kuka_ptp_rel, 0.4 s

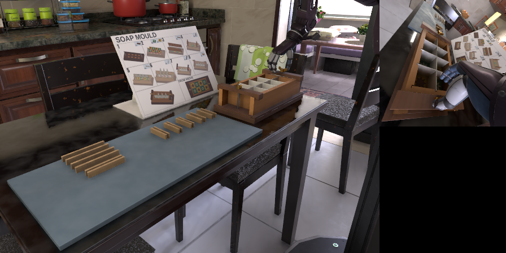R joints 19 117 -124 98 63 54 17, 36 -529 877, 0 0 -100, 100 3 0, 48, tips 8 6 104, 18 67 105, 4 68 105, -10 68 102, -23 70 92. Torso joints 672. Base. Camera 719 471 1166, -27 -87 -42, -96 30 -1

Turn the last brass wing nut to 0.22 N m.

PTP_REL {A1 -2.76, A2 -1.53, A3 6.21, A4 -4.38, A5 -5.62, A6 0.09, A7 4.11}
GRIP(44.3)
SET_thumb({thumb_x 2.8, thumb_y 3.1, thumb_z -0.1})
